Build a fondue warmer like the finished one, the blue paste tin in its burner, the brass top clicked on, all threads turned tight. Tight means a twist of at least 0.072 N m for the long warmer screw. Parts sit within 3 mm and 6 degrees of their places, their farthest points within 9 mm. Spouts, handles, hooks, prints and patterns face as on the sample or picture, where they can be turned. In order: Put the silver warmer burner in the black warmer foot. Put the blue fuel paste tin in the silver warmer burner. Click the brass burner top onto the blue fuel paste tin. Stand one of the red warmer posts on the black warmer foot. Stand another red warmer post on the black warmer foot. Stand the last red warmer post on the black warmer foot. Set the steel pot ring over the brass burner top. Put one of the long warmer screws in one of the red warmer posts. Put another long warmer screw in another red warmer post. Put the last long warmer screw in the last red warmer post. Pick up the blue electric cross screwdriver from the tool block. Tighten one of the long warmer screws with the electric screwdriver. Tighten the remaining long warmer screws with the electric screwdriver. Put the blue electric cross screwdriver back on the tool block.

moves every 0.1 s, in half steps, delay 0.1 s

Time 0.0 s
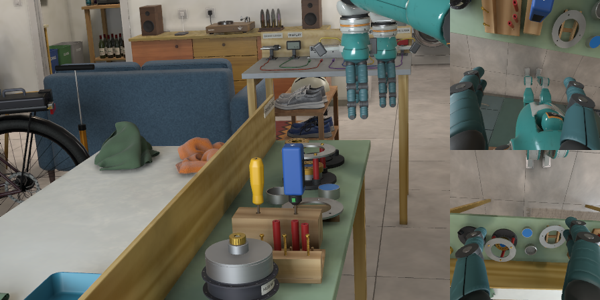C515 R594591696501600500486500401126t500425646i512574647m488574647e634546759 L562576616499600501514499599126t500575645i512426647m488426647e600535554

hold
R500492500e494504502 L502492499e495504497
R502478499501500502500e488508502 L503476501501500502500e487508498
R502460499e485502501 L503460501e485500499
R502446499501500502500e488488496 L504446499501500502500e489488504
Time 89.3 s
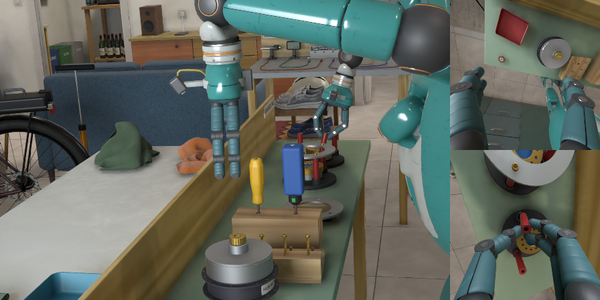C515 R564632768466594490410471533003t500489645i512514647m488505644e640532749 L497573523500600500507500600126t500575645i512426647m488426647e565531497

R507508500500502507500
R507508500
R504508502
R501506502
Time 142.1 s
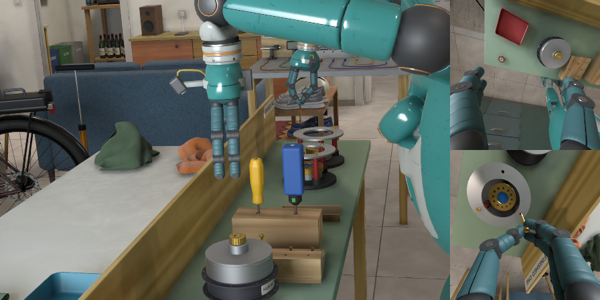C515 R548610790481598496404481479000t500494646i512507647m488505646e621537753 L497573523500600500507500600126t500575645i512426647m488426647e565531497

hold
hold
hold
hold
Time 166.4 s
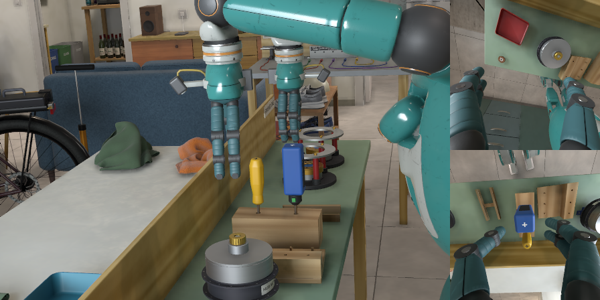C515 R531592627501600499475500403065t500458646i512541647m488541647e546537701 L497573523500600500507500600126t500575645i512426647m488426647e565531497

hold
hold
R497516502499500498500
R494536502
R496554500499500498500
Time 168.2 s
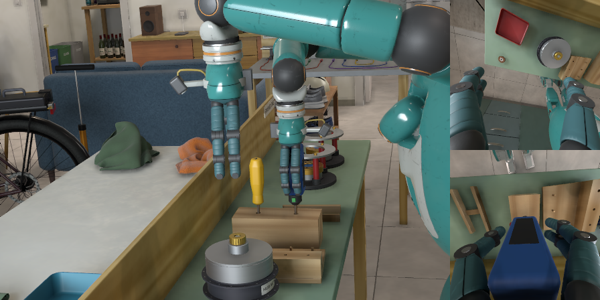C515 R531621627502600498475499403063t500460646i512539647m488539647e544553702 L497573523500600500507500600126t500575645i512426647m488426647e565531497

Rt500505500i500495500m500495500
Rt500505500i500495500m500495500
Rt500505500i500495500m500495500
Rt500505500i500495500m500495500
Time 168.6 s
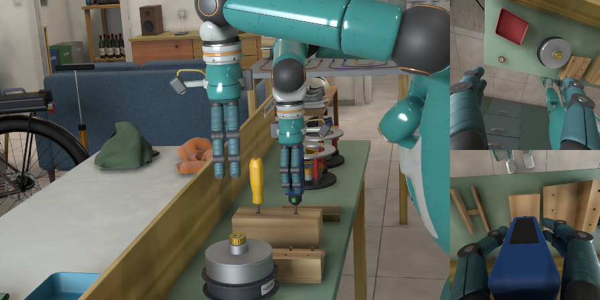C515 R531621627502600498474499403051t500466646i512534647m488534647e544553702 L497573523500600500507500600126t500575645i512426647m488426647e565531497

Rt500505500i500494500m500495500
Rt500505500i500494500m500494500
Rt500505500i500494500m500494500
Rt500505500i500499500m500494500
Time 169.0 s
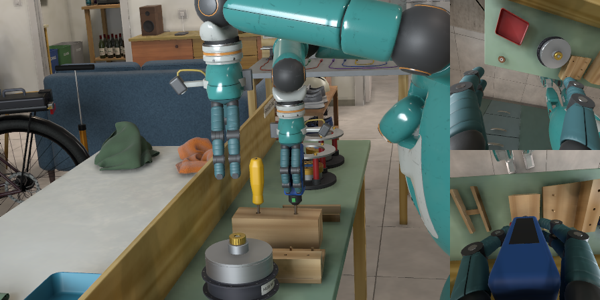C515 R531621627502600498474499403040t500471646i512528647m488528647e544553702 L497573523500600500507500600126t500575645i512426647m488426647e565531497

Rt500507498i500494498m500495498
Rt500519493i500485495m500486495
Rt500530486i500476491m500477491
Rt500532485i500474491m500474491
Ri500474491m500474491
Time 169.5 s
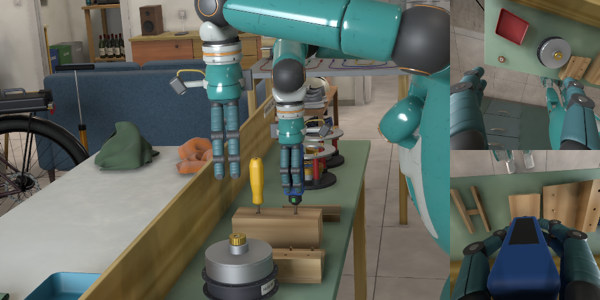C515 R531621627503600498474499403036t500474645i512527646m488527646e544553702 L497573523500600500507500600126t500575645i512426647m488426647e565531497

Rt500531486i500473491
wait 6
R500480500
R500462500
R500448500
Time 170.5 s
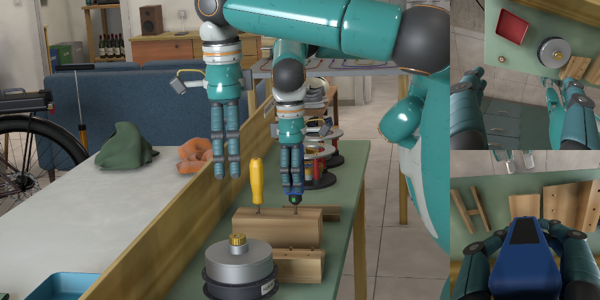C515 R531618627502600498474499403035t500474645i512527646m488527646e544551702 L497573523500600500507500600126t500575645i512426647m488426647e565531497

R502440499
R502438499
R500440504
R504450533
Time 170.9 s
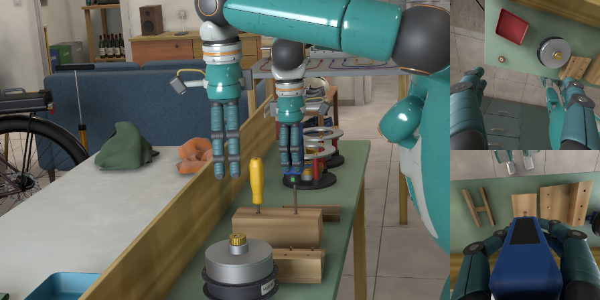C515 R531606627502600498475499403035t500474645i512527646m488527646e545545702 L497573523500600500507500600126t500575645i512426647m488426647e565531497

R507460564e529474557
R508470587e542480578
R509478601e553488587
R511484604e561492585
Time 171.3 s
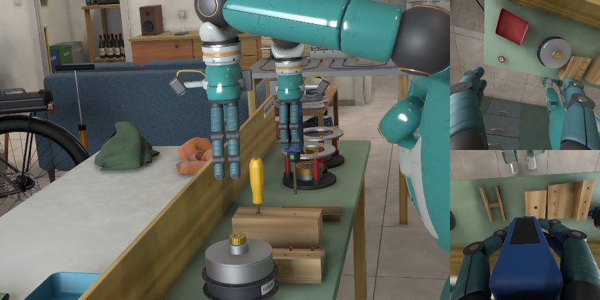C515 R532598642502600498475499403035t500474645i512527646m488527646e554541718 L497573523500600500507500600126t500575645i512426647m488426647e565531496

R511488604502502499500e566494581
R512486606e573494577
R512490606e578494571
R511488604501502502500
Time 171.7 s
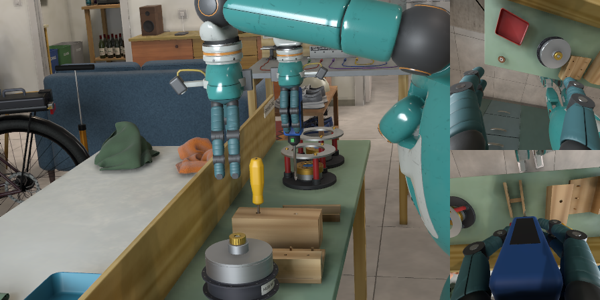C515 R534596665502600498474499404035t500474645i512527646m488527646e570539735 L497573523500600500507500600126t500575645i512426647m488426647e565531497

R511490604
R512492606
R510490605
R510490605
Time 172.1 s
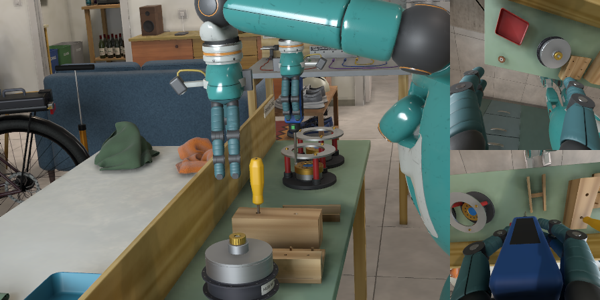C515 R537594689501600498473499404035t500474645i512527646m488527646e589538747 L497573523500600500507500600126t500575645i512426647m488426647e565531497

R511492604503502501500
R512494606
R511492604
R511492604500502500500
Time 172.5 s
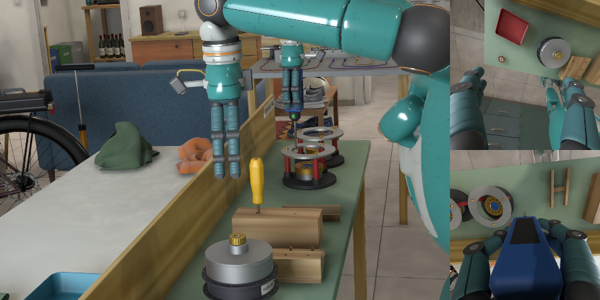C515 R539593712501600499472499404035t500474645i512527646m488527646e605536751 L497573523500600500507500600126t500575645i512426647m488426647e565531497

R510494602
R511496604
R511494604
R510494605501502502500
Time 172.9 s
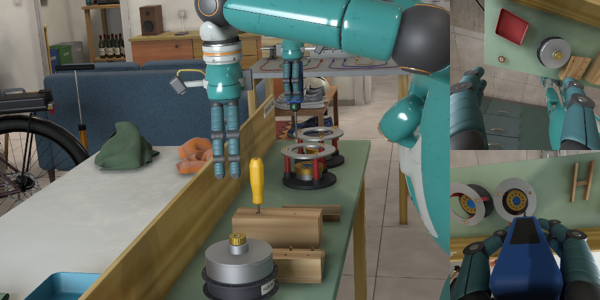C515 R541592735501600498471498404035t500474645i512527646m488527646e615535752 L497573523500600500507500600126t500575645i512426647m488426647e565531497

R510496605
R511498604
R511498604
R511500604503502501500
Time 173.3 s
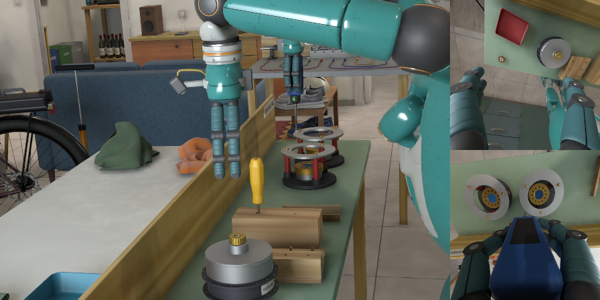C515 R543591759500600498470498405035t500474645i512527646m488527646e618535752 L497573523500600500507500600126t500575645i512426647m488426647e565531497

R511502604
R511504600
R509506589
R506512565
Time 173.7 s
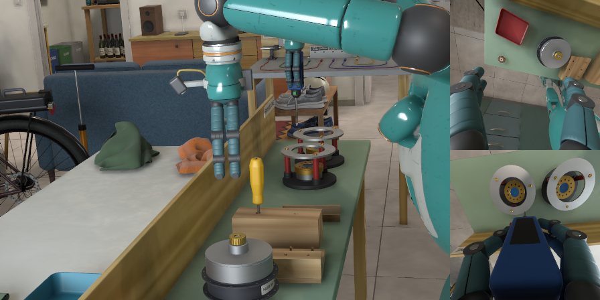C515 R545593781499600498470498405035t500474645i512527646m488527646e614537753 L497573523500600500507500600126t500575645i512426647m488426647e565531497

R504514540
R502508518
hold
hold
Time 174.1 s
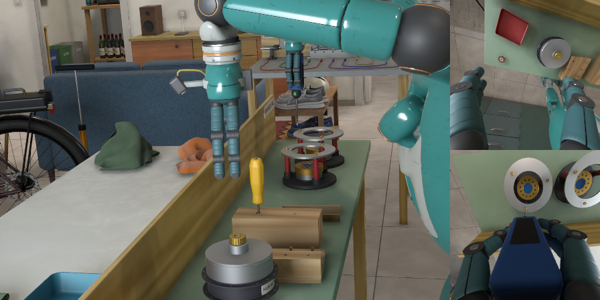C515 R546595789499600499470499405035t500474645i512527647m488527646e612539753 L497573523500600500507500600126t500575645i512426647m488426647e565531497

hold
hold
hold
hold
R507506496
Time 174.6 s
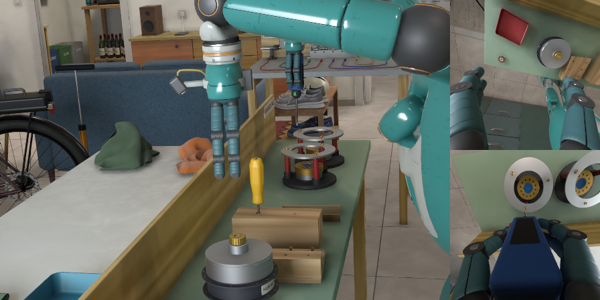C515 R546595789499600499470499405035t500474645i512527647m488527646e612539753 L497573523500600500507500600126t500575645i512426647m488426647e565531497

R512514490
R511514491
R503510498
R500512500
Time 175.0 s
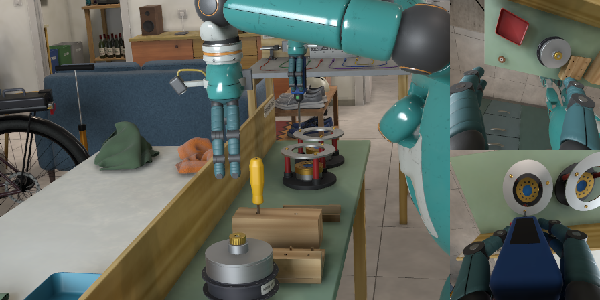C515 R548598788499600499469499405035t500474645i512527647m488527646e615538753 L497573523500600500507500600126t500575645i512426647m488426647e565531497

R500514500
R500520500
R500528500
R500528500
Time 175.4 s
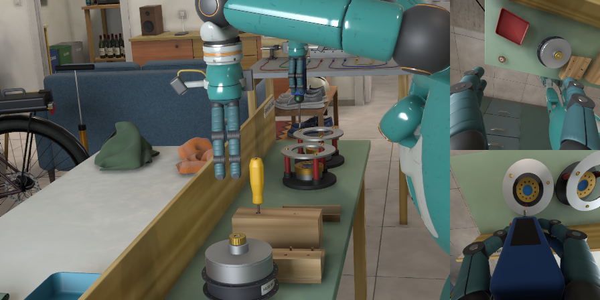C515 R548599787498600500469499405035t500474644i512527646m488527646e615538753 L497573523500600500507500600126t500575645i512426647m488426647e565531497

R498528501
hold
R498528501
hold
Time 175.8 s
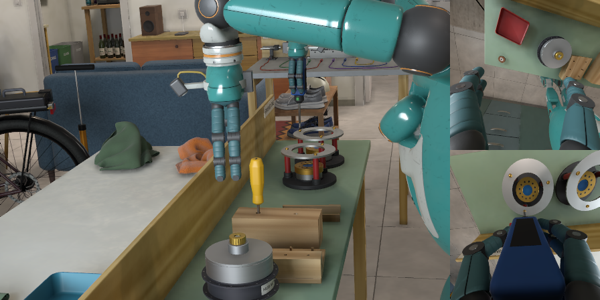C515 R548599787498600500469499405035t500474644i512526646m488527646e615538753 L497574523500600500507500600126t500575645i512426647m488426647e565531497

R501528502
R501530502
hold
hold
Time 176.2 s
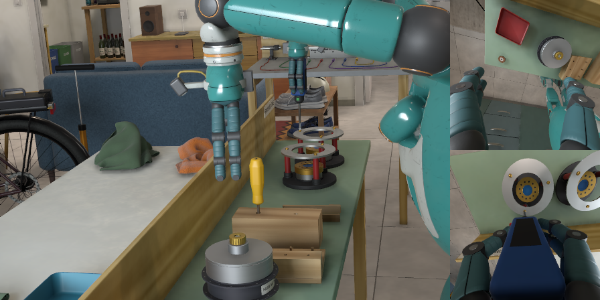C515 R548599787498600500469499405035t500474644i512526646m488527646e615538753 L497574523500600500507500600126t500575645i512426647m488426647e565531497

R499530503
hold
hold
hold
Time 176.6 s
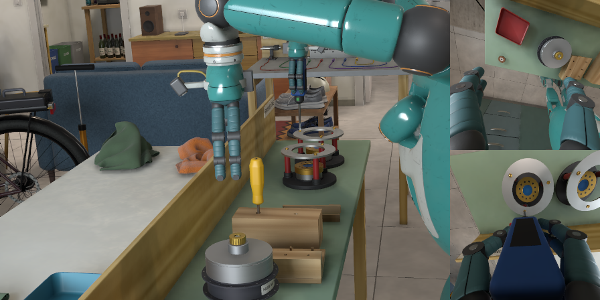C515 R548600787498600500469499405035t500474644i512526646m488527646e615538753 L497574523500600500507500600126t500575645i512426647m488426647e565531497

R499530503
hold
hold
R498530501
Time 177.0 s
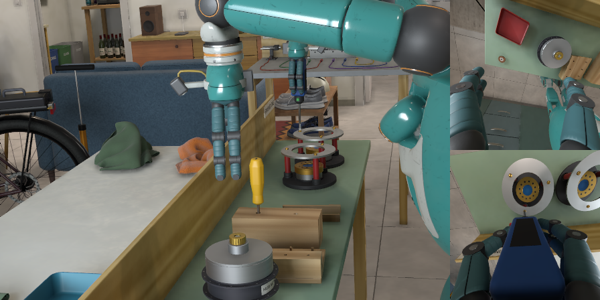C515 R548600787498600500469499405035t500474644i512526646m488527646e615538753 L497573523500600500507500600126t500575645i512426647m488426647e565531497

hold
R501532502
hold
R501530502
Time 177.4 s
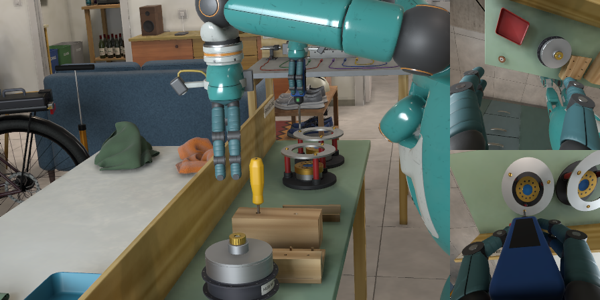C515 R547600787498600500470499404035t500474644i512526646m488527646e615538753 L497573522500600500507500600126t500575645i512426647m488426647e565531497

hold
hold
R503532501
hold
hold
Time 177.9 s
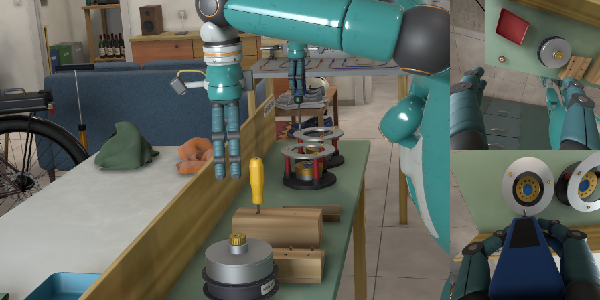C515 R547600787498600500471500404035t500474644i512526646m488527646e615538753 L497573523500600500507500600126t500575645i512426647m488426647e565531497

R502534503
R502530503
R501514502496494498500
R501496502496486498500
R501488502
R502482499500498500500
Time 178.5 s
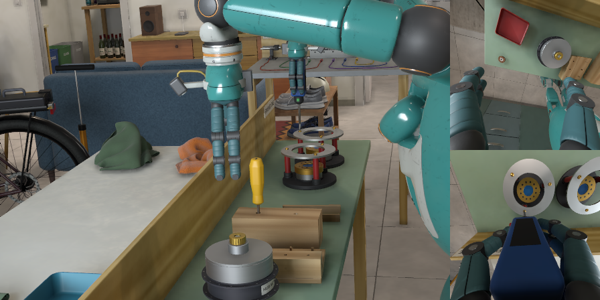C515 R547599788499600499477499403035t500474644i512526646m488527646e615538753 L497573523500600500507500600126t500575645i512426647m488426647e565531497

R501478497
R501478497
R500488500
hold
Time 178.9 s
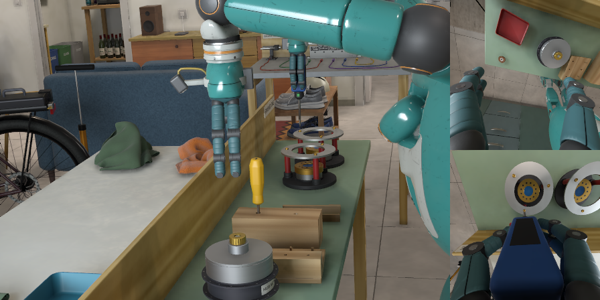C515 R548595787499600499477499403035t500474644i512526646m488527646e615537753 L497573523500600500507500600126t500575645i512426647m488426647e565531497

R500500500
hold
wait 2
R500502500
R499504498
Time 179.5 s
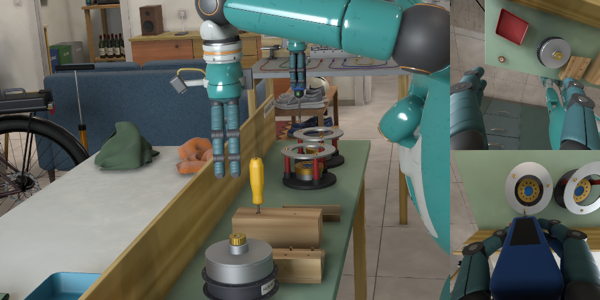C515 R548595788499600499477499403035t500474644i512526646m488527646e615538753 L497573523500600500507500600126t500575645i512426647m488426647e565531497

hold
hold
hold
R517496501500502500500
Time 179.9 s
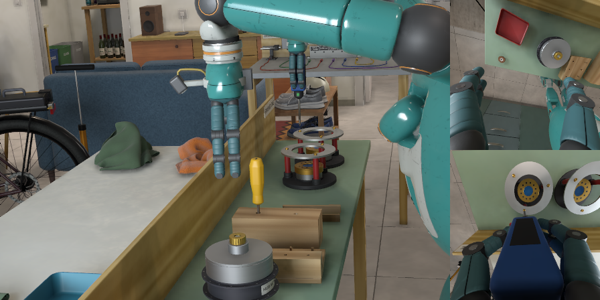C515 R548596787499600499477499403035t500474644i512526646m488527646e615538753 L497573523500600500507500600126t500575645i512426647m488426647e565531497

R534492502500504500500
R558490501500506500500
R574494501499506498500
R579498502499508498500
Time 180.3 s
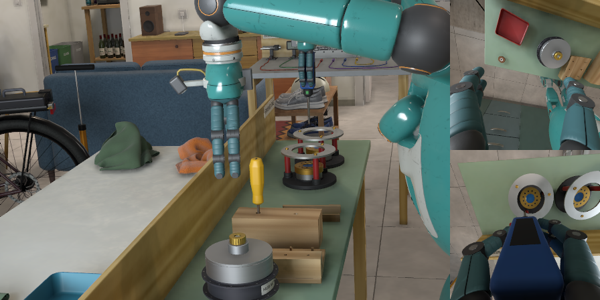C515 R559594788499600499474499404035t500474644i512526646m488527646e625533751 L497573523500600500507500600126t500575645i512426647m488426647e565531497

R574502501499508498500
R555508501
R533510500499502498500
R514506500499502498500
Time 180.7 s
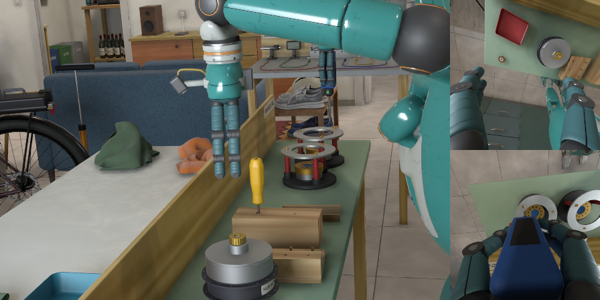C515 R572596788500600498470499405035t500474644i512526646m488527646e634528748 L497573523500600500507500600126t500575645i512426647m488426647e565531497

hold
hold
R500498500
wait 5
R500496500
hold
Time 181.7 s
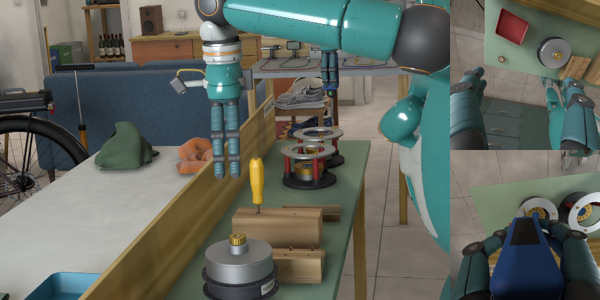C515 R572596788501600498469498405035t500474644i512526646m488527646e634528748 L497573523500600500507500600126t500575645i512426647m488426647e565531497

hold
hold
R504502500
R508506497
R506508498
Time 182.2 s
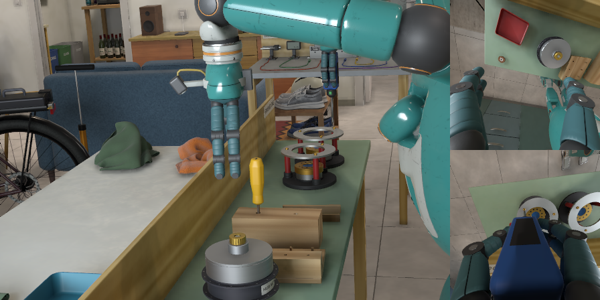C515 R572597788501600498469498405035t500474644i512526646m488527646e635527748 L497573523500600500507500600126t500575645i512426647m488426647e565531497

R503508501
R500510500
R500512500
R502516499
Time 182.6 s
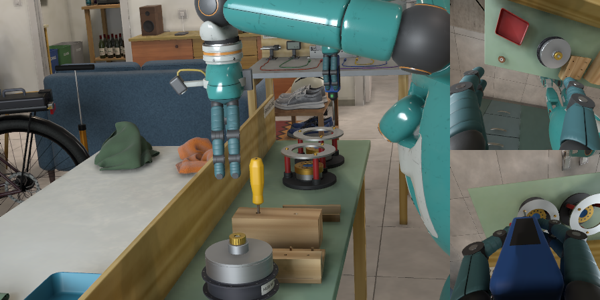C515 R573599788500600498469499405035t500474644i512526646m488527646e635527748 L497573523500600500507500600126t500575645i512426647m488426647e565531497

R500524500500500500500
R500524500
R500524500
hold
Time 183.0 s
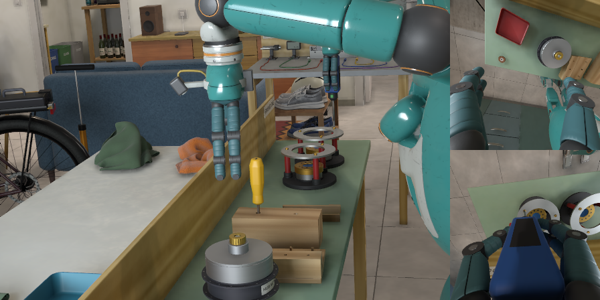C515 R573599788500600499469499405035t500474644i512526646m488527646e635527748 L497574523500600500507500600126t500575645i512426647m488426647e565531497

hold
R501524502
R501526502
hold
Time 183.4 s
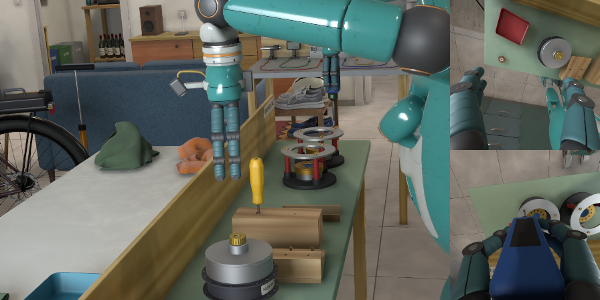C515 R573599788500600499469499405035t500474644i512526646m488527646e635527748 L497574523500600500507500600126t500575645i512426647m488426647e565531497

hold
R500526500
hold
hold
